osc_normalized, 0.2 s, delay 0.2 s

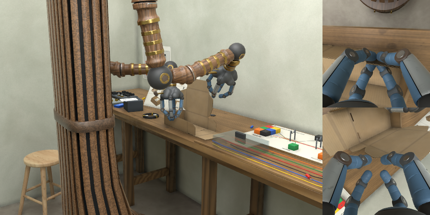R 570 -141 226, 8 59 -80, 85 38 37, 34, tips 0 -27 179, 27 0 179, 0 27 179, -28 0 179. L 432 68 60, -6 -18 -98, -75 65 -7, 3, tips 0 14 177, 13 2 176, 1 -9 178, -9 0 178. Base. Camera -651 -1584 594, 51 83 -23, 85 -52 -1

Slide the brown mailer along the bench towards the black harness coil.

[-0.003, 0.032, 0.006, -0.007, 0.000, 0.000, 0.64, 0.000, 0.000, 0.000, 0.000, 0.000, 0.000, 0.000, 0.000, 0.000, 0.000, 0.000, 0.000, -0.002, 0.027, -0.001, -0.007, 0.000, 0.000, 1.00, 0.000, 0.000, 0.000, 0.000, 0.000, 0.000, 0.000, 0.000, 0.000, 0.000, 0.000, 0.000, -0.011, 0.234, 0.000]
